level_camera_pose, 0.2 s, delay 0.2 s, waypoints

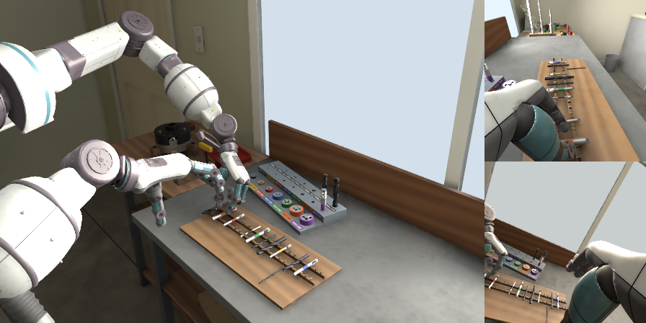R -146 508 857, 27 92 29, 83 -37 42, 119, tips 21 -14 152, 30 130 154, 6 130 154. L -93 739 1206, -36 87 -33, -75 -6 66, 7, tips 21 -38 153, 24 -78 155, 9 -54 92. Base. Camera 790, -2 44 90, 100 5 0
R464627464527592529583463542119t500500500i500500500m500500500 L477685551464587467425494566007t500500500i500500500m500500500 B500500500

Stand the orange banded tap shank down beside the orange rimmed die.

R464627464527592529583463541119 L477690551464587467426495567007i500499500 B501500501
